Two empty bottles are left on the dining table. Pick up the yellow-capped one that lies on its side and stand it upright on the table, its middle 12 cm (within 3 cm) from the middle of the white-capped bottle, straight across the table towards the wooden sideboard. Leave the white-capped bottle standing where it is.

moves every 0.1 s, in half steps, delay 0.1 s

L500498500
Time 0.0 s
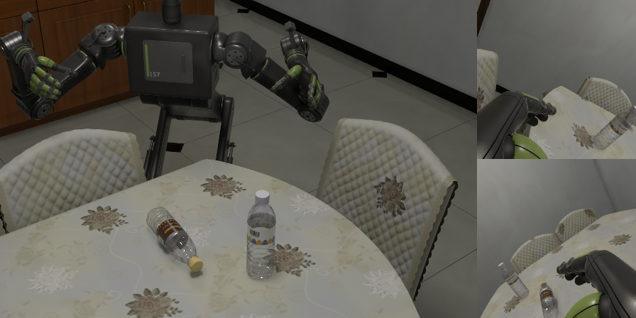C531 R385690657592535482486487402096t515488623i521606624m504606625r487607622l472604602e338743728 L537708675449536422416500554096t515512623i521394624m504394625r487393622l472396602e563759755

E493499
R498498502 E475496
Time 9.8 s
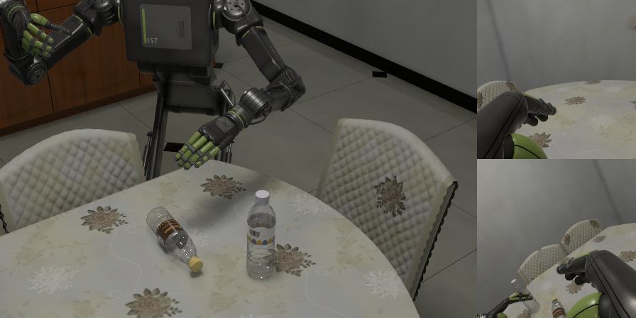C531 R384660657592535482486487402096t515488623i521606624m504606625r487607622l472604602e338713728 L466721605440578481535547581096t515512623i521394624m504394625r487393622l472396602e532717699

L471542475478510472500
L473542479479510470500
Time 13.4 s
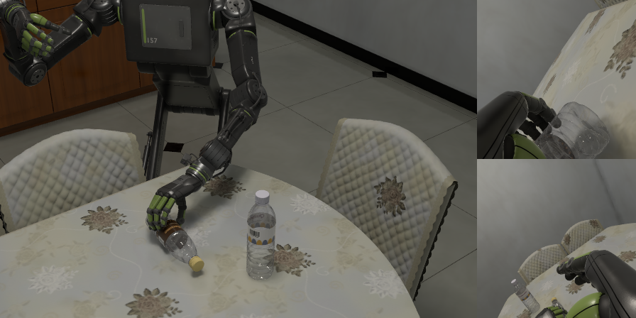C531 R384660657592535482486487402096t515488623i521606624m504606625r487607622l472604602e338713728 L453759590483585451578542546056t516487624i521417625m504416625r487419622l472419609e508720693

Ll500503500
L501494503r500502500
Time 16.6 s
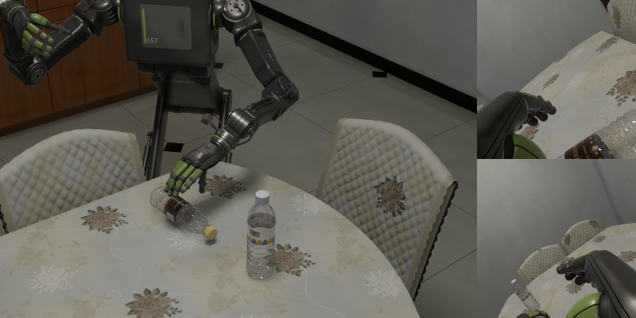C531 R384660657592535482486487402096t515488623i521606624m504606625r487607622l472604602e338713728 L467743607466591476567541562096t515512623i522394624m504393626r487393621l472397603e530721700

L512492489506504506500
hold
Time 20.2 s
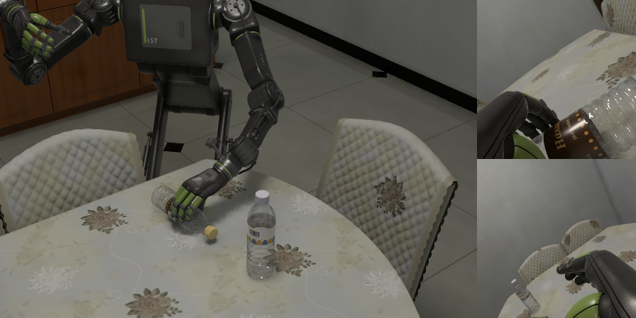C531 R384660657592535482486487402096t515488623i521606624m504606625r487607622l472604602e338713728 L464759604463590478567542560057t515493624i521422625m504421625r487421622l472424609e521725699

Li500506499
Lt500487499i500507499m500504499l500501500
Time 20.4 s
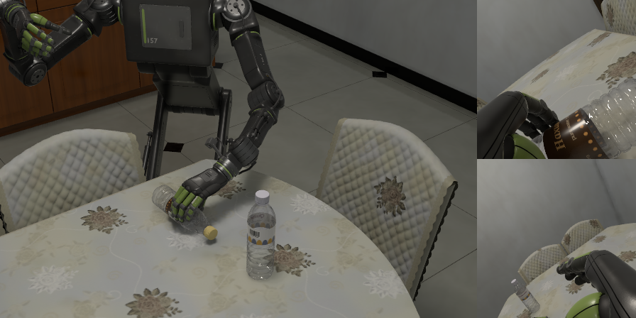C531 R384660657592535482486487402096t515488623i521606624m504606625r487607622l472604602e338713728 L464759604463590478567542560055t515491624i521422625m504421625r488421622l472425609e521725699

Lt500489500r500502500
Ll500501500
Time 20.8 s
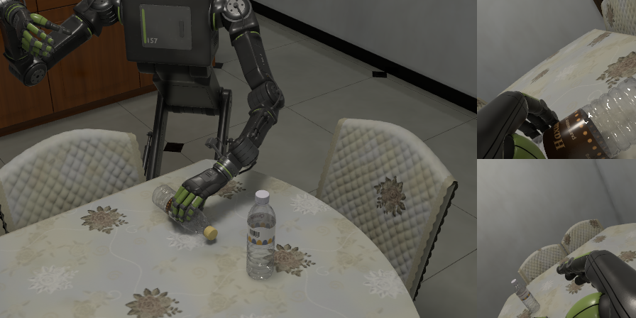C531 R384660657592535482486487402096t515488623i521606624m504606625r487607622l472604602e338713728 L465759604463590478567542560054t515491625i521423625m504422625r488422622l472425609e521725699

L503464499498500499500
L504442498496500495500
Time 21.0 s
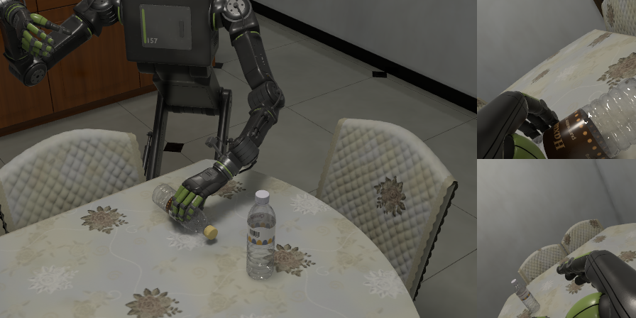C531 R384660657592535482486487402096t515488623i521606624m504606625r487607622l472604602e338713728 L465756603463590478568542560054t515491625i521423625m504422625r488422622l472425609e522724699

L507432497487498487500
L512434496479496477500
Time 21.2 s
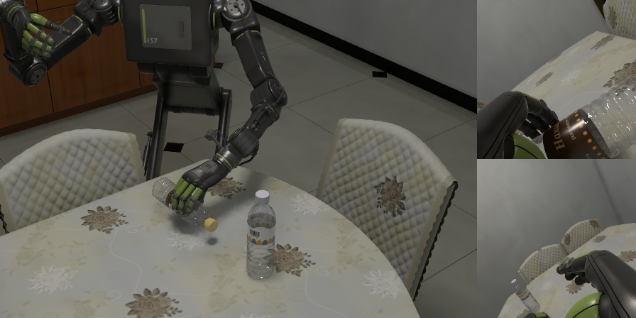C531 R384660657592535482486487402096t515488623i521606624m504606625r487607622l472604602e338713728 L466749603468591473569542559054t515491625i521423625m504422625r488422622l472425609e524721698

L514442492477496473500
L516450489477494473500
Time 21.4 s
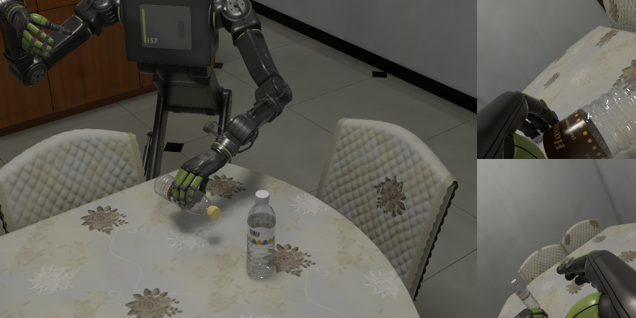C531 R384660657592535482486487402096t515488623i521606624m504606625r487607622l472604602e338713728 L467742601477591465572540556054t515491625i521423625m504422625r488422622l472425609e527719698

L519458488477494473500e519476496
L520464487477496473500
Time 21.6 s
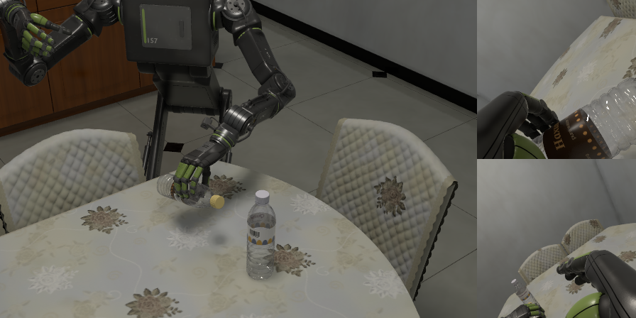C531 R384660657592535482486487402096t515488623i521606624m504606625r487607622l472604602e338713728 L470738599488589456575537555054t515491625i521423625m504422625r488422622l472425609e530717698

L523470486477496473500
L522476488477496473500
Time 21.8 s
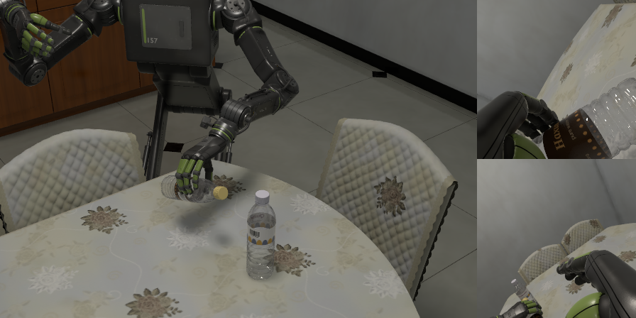C531 R384660657592535482486487402096t515488623i521606624m504606625r487607622l472604602e338713728 L473735597497585448578535553054t515491625i521423625m504422625r488422622l472425609e531715698

L523480486475496472500
L521482485477496473500
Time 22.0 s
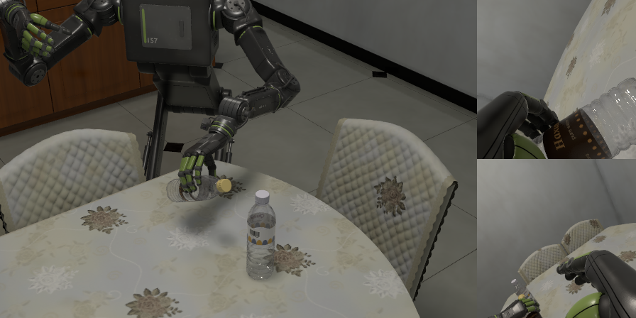C531 R384660657592535482486487402096t515488623i521606624m504606625r487607622l472604602e338713728 L476733595507580440580531551054t515491625i521423625m504422625r488422622l472425609e532714698

L523486486477496473500
L524490484477496473500m501503500r500502499
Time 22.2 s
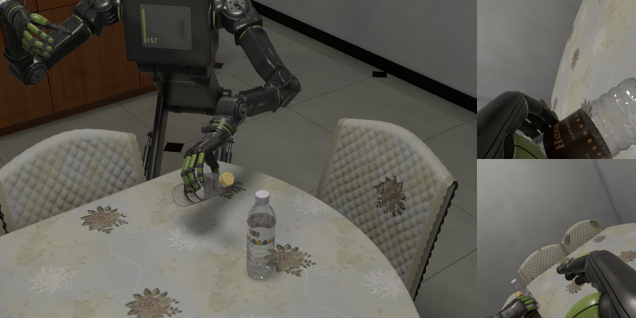C531 R384660657592535482486487402096t515488623i521606624m504606625r487607622l472604602e338713728 L478731593515573433582528549054t515491625i521423625m504422625r488422622l472425609e532714698

L524494484477496473500
L523496486477494473500
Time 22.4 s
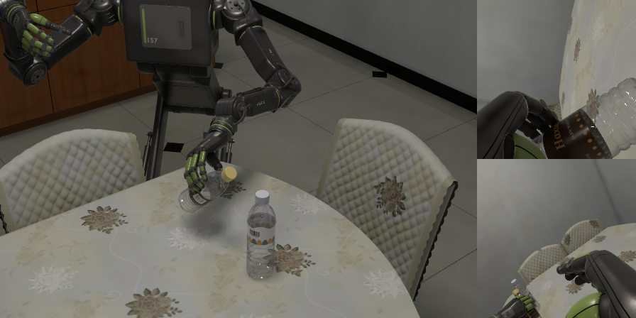C531 R384660657592535482486487402096t515488623i521606624m504606625r487607622l472604602e338713728 L481730591523565427584524548054t515491625i521423625m504422625r488422621l472425609e532715698

L523498486475494472500
L521500485475496472500
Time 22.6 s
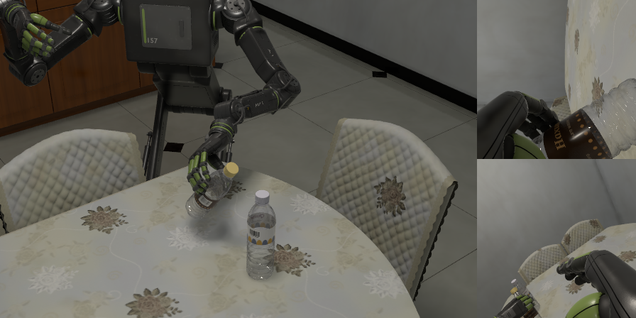C531 R384660657592535482486487402096t515488623i521606624m504606625r487607622l472604602e338713728 L484730589531555422585520548054t515491625i521423625m504422625r488422621l472425609e532717699

L521506485477496473500
L520508487477496473500
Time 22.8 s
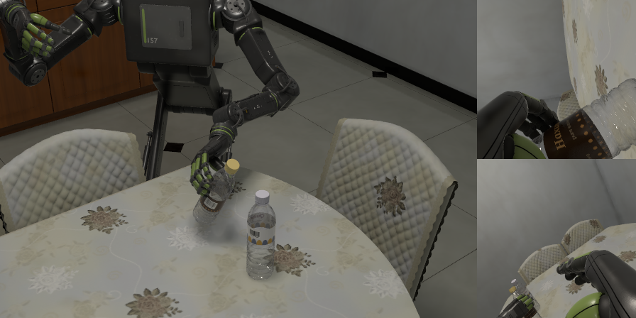C531 R384660657592535482486487402096t515488623i521606624m504606625r487607622l472604602e338713728 L487730586537544418586515548054t515491625i521423625m504422625r488422621l472425609e531719700

L522510488478494472500
L519512488475494472500
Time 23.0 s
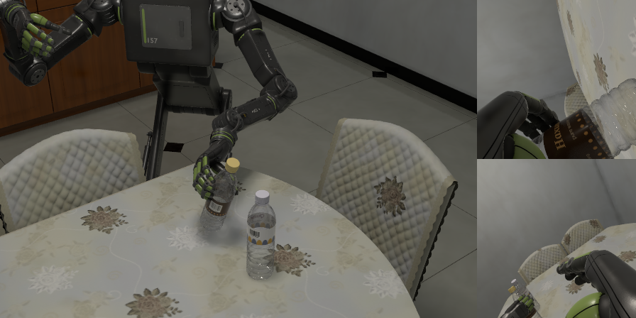C531 R384660657592535482486487402096t515488623i521606624m504606625r487607622l472604602e338713728 L489731585543532416587511549054t515491625i521423625m504422625r488422621l472425609e529722701

L515516491475496472500
L511520493478496475500
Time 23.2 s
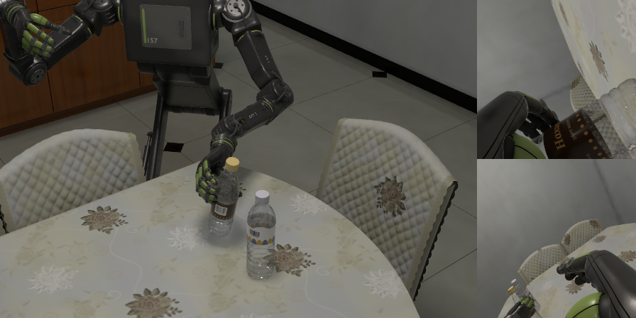C531 R384660657592535482486487402096t515488623i521606624m504606625r487607622l472604602e338713728 L491732583547520414587507549054t515491625i521423625m504422625r488422621l472425609e526726702

L509520496484496480500
L506518499490498486500
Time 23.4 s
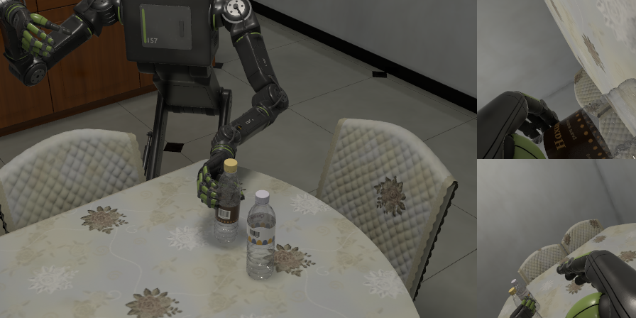C531 R384660657592535482486487402096t515488623i521606624m504606625r487607622l472604602e338713728 L492734582549510414587503550054t515491625i521423625m504422625r488422621l472425609e522730704

L502508501
L501500503
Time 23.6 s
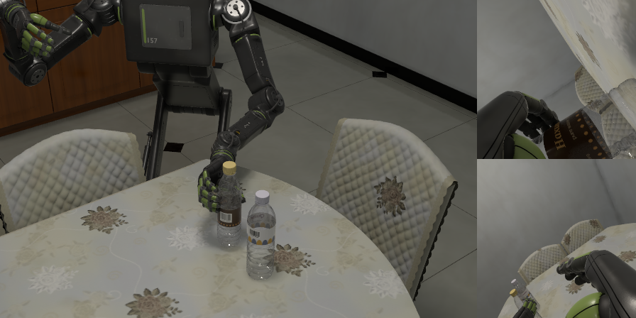C531 R384660657592535482486487402096t515488623i521606624m504606625r487607622l472604602e338713728 L492736582550507414587502550054t515491625i521423625m504422625r488422621l472425609e521732704

hold
hold
hold
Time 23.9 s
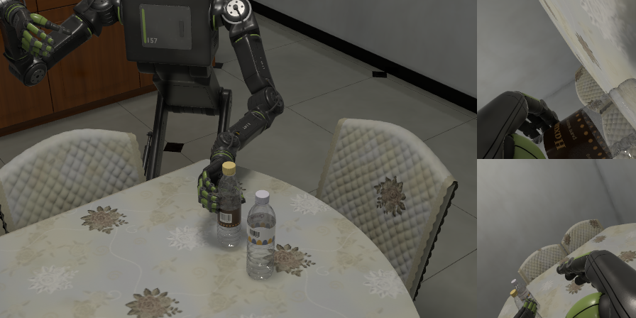C531 R384660657592535482486487402096t515488623i521606624m504606625r487607622l472604602e338713728 L492736582550507414586502550054t515491625i521423625m504422625r488422621l472425609e521732705

L502500501
L502504501
L501506503
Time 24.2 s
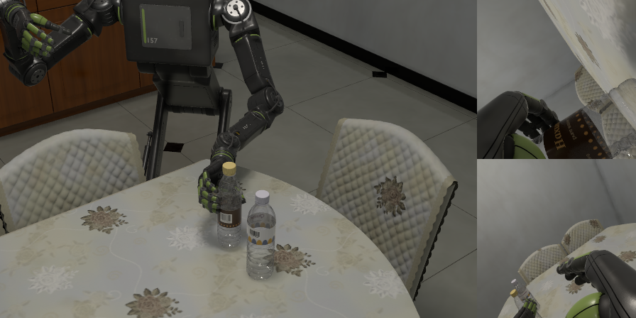C531 R384660657592535482486487402096t515488623i521606624m504606625r487607622l472604602e338713728 L492736582550507414586502550054t515491625i521423625m504422625r488422621l472425609e521732705

L501504503
L499506502
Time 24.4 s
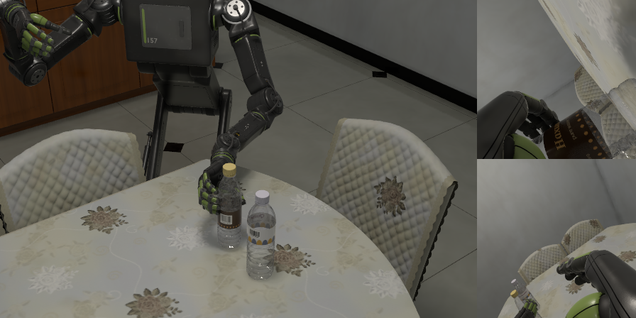C531 R384660657592535482486487402096t515488623i521606624m504606625r487607622l472604602e338713728 L493737582550507414586502550054t515491625i521423625m504422625r488422621l472425609e520732705

L499508502
L501508503
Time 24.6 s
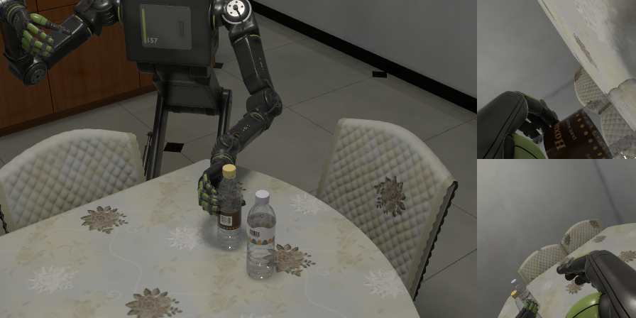C531 R384660657592535482486487402096t515488623i521606624m504606625r487607622l472604602e338713728 L492738582550507414586502550054t515491625i521423625m504422625r488422621l472425609e519733705

L501508503
L501498503
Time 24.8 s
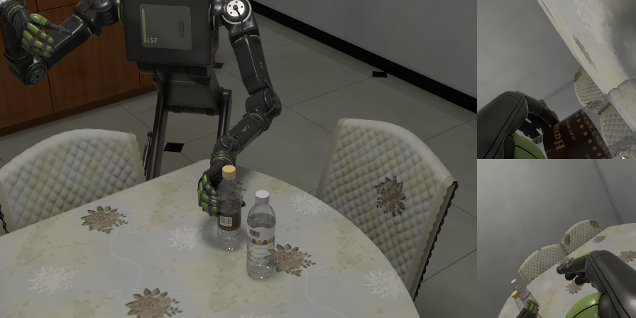C531 R384660657592535482486487402096t515488623i521606624m504606625r487607622l472604602e338713728 L492738582550507414586502550054t514491625i521423625m504422625r487422621l472425609e519733705

hold
hold
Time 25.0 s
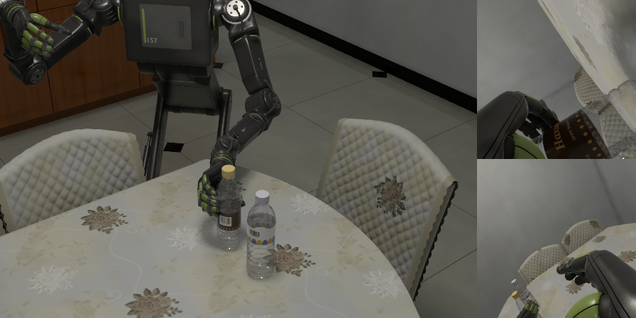C531 R384660657592535482486487402096t515488623i521606624m504606625r487607622l472604602e338713728 L492738582550507414586502550054t515491625i521423625m505422625r488422621l472425609e519733705

L502496501
hold
hold
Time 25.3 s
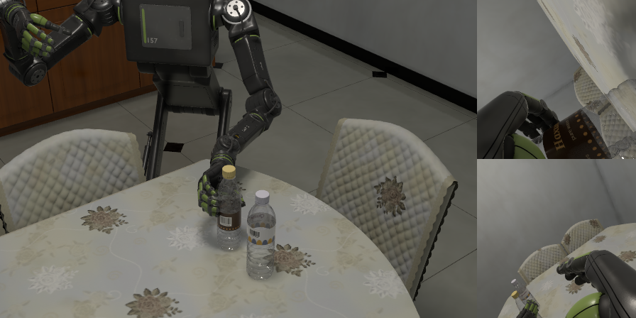C531 R384660657592535482486487402096t515488623i521606624m504606625r487607622l472604602e338713728 L492738582550507414586502550054t515491625i521423625m505422625r488422621l472425609e519733705

L501498503t501490500i500505500r500501500
L500498504t500496500i500502500m500501500
Lt500501500i500499500m500499500r500499500l500499500
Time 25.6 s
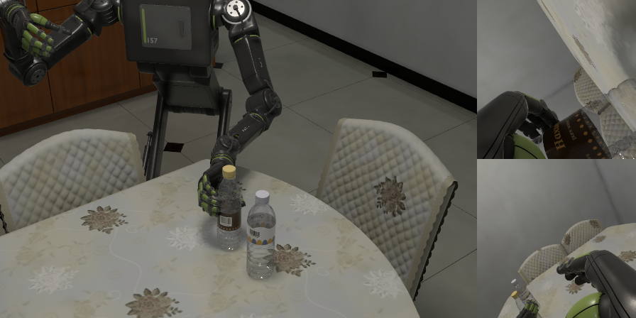C531 R384660657592535482486487402096t515488623i521606624m504606625r487607622l472604602e338713728 L492738582550507414586502550054t515491625i521422625m505422625r488422621l472425609e519733705

L500496504t500503500i500497500m500497500r500497500l500497500
L500496504t500504500i500495500m500495500r500495500l500495500
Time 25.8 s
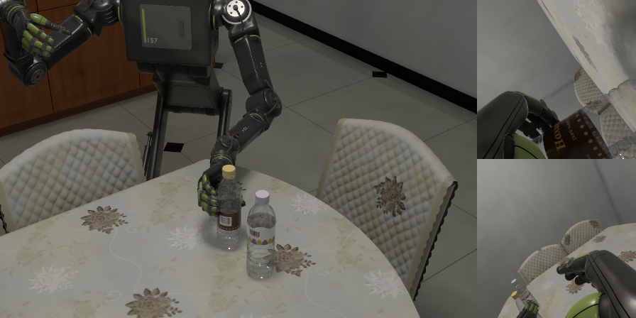C531 R384660657592535482486487402096t515488623i521606624m504606625r487607622l472604602e338713728 L492738583550507414586502550058t515493625i521421625m505421625r487421621l472424609e520733705

L497496508t500513500i500483500m500484500r500484500l500479497
L492496516t500509500i500486500m500486500l500481497
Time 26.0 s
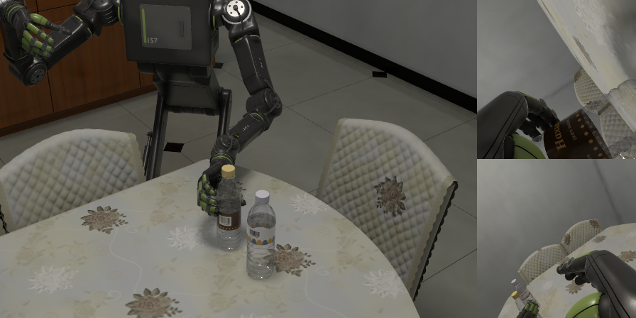C531 R384660657592535482486487402096t515488623i521606624m504606625r487607622l472604602e338713728 L492738583550507414586502550068t515498625i521415626m505415626r487415621l472417609e520734706

L485492528t500504500r500490500
L476484546t500498500
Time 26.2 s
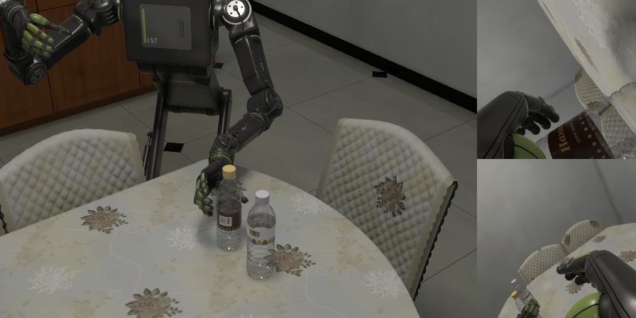C531 R384660657592535482486487402096t515488623i521606624m504606625r487607622l472604602e338713728 L490737586550507414586502550082t515503625i521406625m504406625r487406621l472404607e521735707

L467476560l501500500
L463468562l500501500
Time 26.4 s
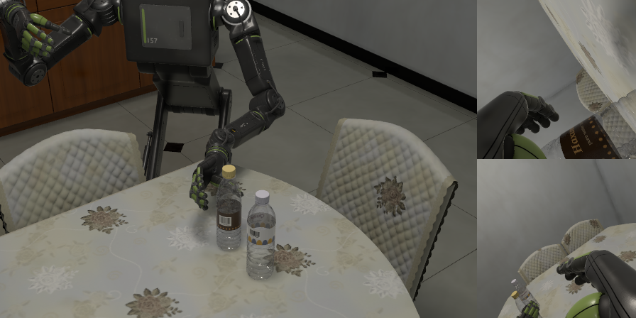C531 R384660657592535482486487402096t515488623i521606624m504606625r487607622l472604602e338713728 L487735592550507414587502550081t515501625i521406625m504405625r487405621l472404606e524736710

L466460559l500500501
L468454555
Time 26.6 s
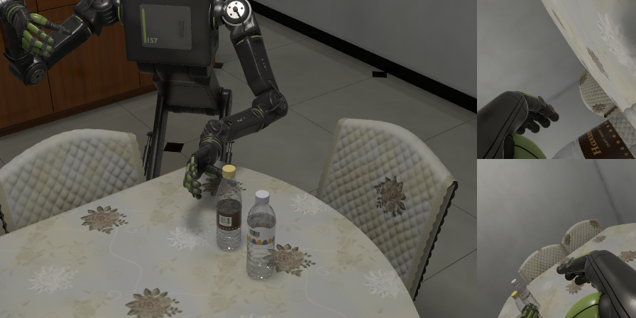C531 R384660657592535482486487402096t515488623i521606624m504606625r487607622l472604602e338713728 L483731599550507414587502550081t515501625i521406625m504405625r487405621l472404607e525737712

L471452550
L478458538
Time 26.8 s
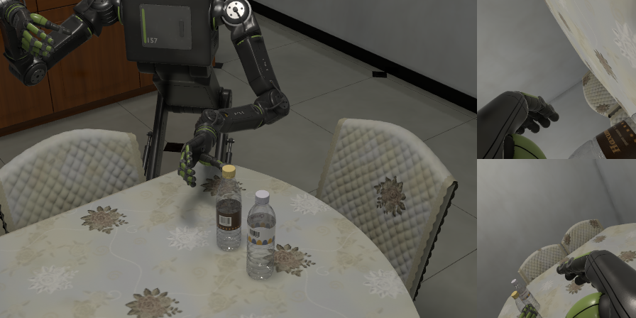C531 R384660657592535482486487402096t515488623i521606624m504606625r487607622l472604602e338713728 L479726605550507414587502550081t515501625i521406625m504405625r487405621l473405607e526737712

L487468525
L494482513
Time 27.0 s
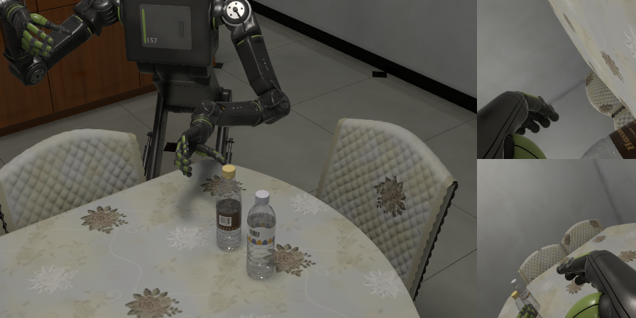C531 R384660657592535482486487402096t515488623i521606624m504606625r487607622l472604602e338713728 L478723607550507414587502550081t515501625i521406625m504405625r487405621l473405607e526737712

hold
hold
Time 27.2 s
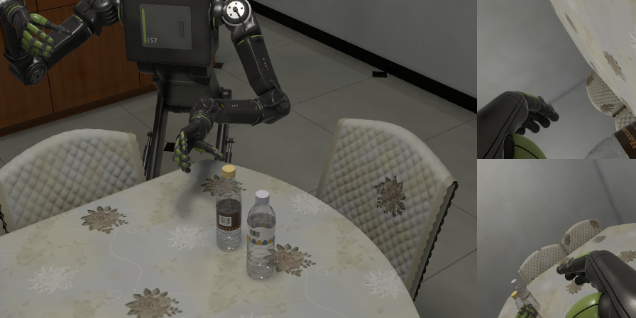C531 R384660657592535482486487402096t515488623i521606624m504606625r487607622l472604602e338713728 L477722608550508414587502550081t515501625i521406625m504405625r487405621l473406607e526737712

hold
hold
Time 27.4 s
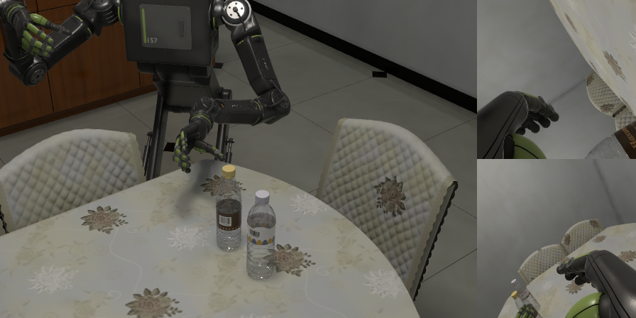C531 R384660657592535482486487402096t515488623i521606624m504606625r487607622l472604602e338713728 L477722608550507414587502550081t515501625i521406625m504405625r487405621l473406607e526737712

hold
hold
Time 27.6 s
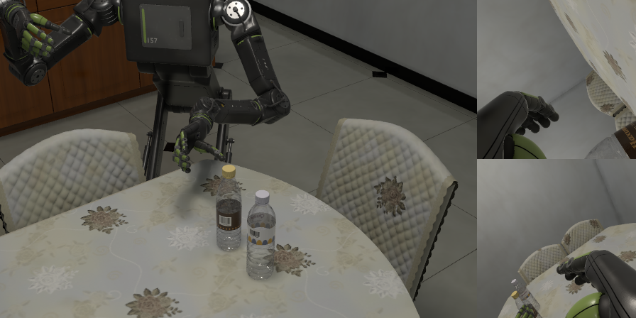C531 R384660657592535482486487402096t515488623i521606624m504606625r487607622l472604602e338713728 L477722608550507414587502550081t515501625i521406625m504405625r487405621l473406607e526737712

hold
hold
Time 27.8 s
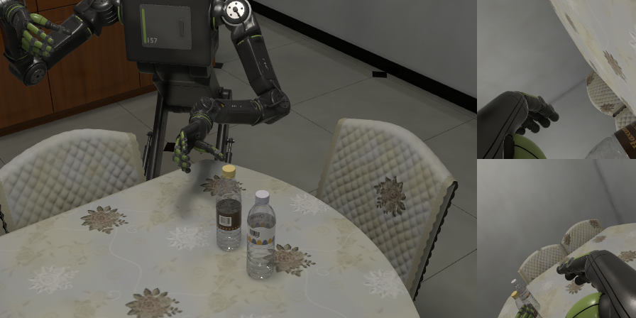C531 R384660657592535482486487402096t515488623i521606624m504606625r487607622l472604602e338713728 L477722608550507414587502550081t515501625i521406625m504405625r487405621l473406607e526737712

hold
hold
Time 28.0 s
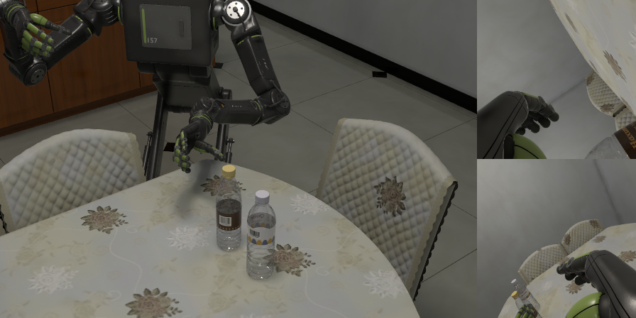C531 R384660657592535482486487402096t515488623i521606624m504606625r487607622l472604602e338713728 L477722608550507414587502550081t515501625i521406625m504405625r487405621l473406607e526737712

done
